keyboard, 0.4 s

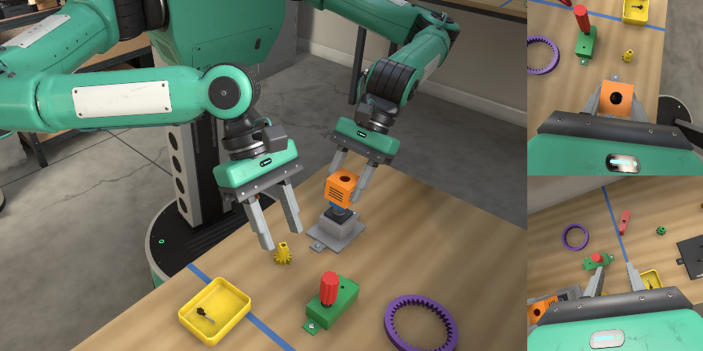R 24 438 428, 32 86 -39, -78 1 -62, 42. L 148 515 616, -37 85 -38, -73 -1 69, 47. Base. Camera 630, 0 62 79, 100 0 0

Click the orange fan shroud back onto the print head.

L> a2 f26 x10
